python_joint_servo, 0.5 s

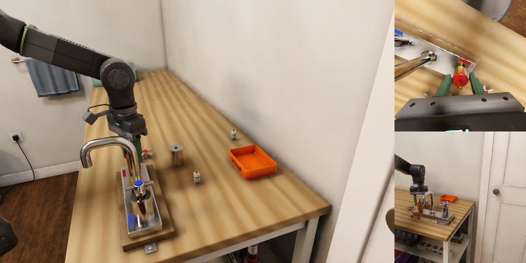R joints 37 35 82 0 63 -27, 423 -356 907, 0 0 -100, 17 99 0, 43. Torso joints 378. Camera 22 -834 1262, 76 49 -44, 52 -85 -5
arm.servo_j([0.647, 0.608, 1.435, 0.001, 1.094, -0.474])
arm.gripper.move(0.043)
torso.move(0.378)

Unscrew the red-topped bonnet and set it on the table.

arm.servo_j([0.647, 0.612, 1.431, -0.002, 1.097, 0.651])
